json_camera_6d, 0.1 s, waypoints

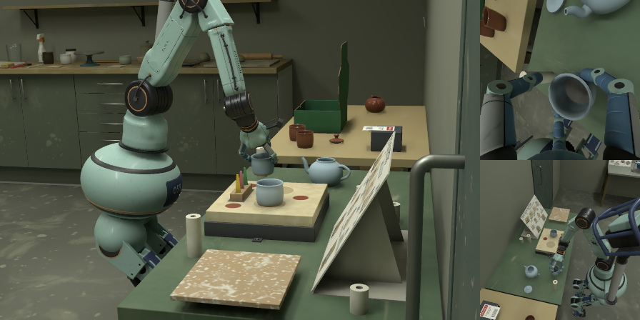R 80 -18 2172, 33 59 74, -32 81 -50, 71, tips 0 -39 146, 41 20 146, -40 20 146. Base. Camera 1362, -3 -97 -24
{"arm": {"position": [0.080, -0.018, 2.172], "rotation": [0.888, 0.076, -0.454, -0.323, 0.805, -0.497], "gripper": 0.071, "thumb": [0.000, -0.039, 0.146], "index": [0.041, 0.020, 0.146], "middle": [-0.040, 0.020, 0.146]}, "base": [0.000, 0.000, 0.000]}

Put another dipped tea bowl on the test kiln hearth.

{"arm": {"position": [0.079, -0.026, 2.170], "rotation": [0.883, 0.079, -0.463, -0.332, 0.803, -0.496], "gripper": 0.056, "thumb": [0.000, -0.039, 0.146], "index": [0.031, 0.018, 0.145], "middle": [-0.030, 0.018, 0.145]}, "base": [0.000, 0.000, 0.000]}
